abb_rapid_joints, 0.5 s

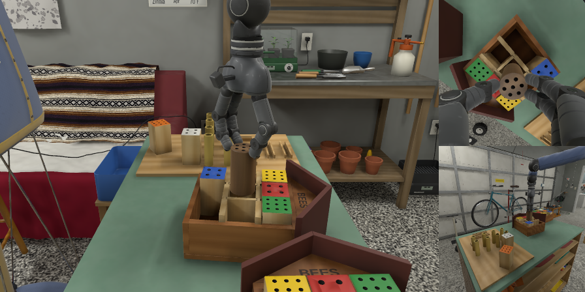R joints 124 39 -125 102 -73 22 20, 777 -288 1045, -1 -1 -100, -62 79 0, 43, tips 0 -33 176, 15 32 178, -15 34 178. Torso joints 661. Base. Camera 719 -958 1319, 1 92 -38, 100 -1 0
MoveAbsJ [124.1,38.8,-125.2,102.2,-73.3,22.4,20.1], vmax, fine, tool0;
g_MoveTo 43.0;
Set_thumb [0.0,-32.6,175.8];
Set_index [15.2,32.0,177.5];
Set_middle [-15.2,33.9,177.9];
Set_torso [661.0];
Set_base [0.0,0.0,0.0];

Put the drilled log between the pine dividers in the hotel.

MoveAbsJ [123.5,38.9,-125.2,102.3,-73.0,21.8,20.3], vmax, fine, tool0;
g_MoveTo 27.9;
Set_thumb [0.0,-5.5,165.8];
Set_index [15.2,11.0,171.5];
Set_middle [-15.2,10.9,170.9];
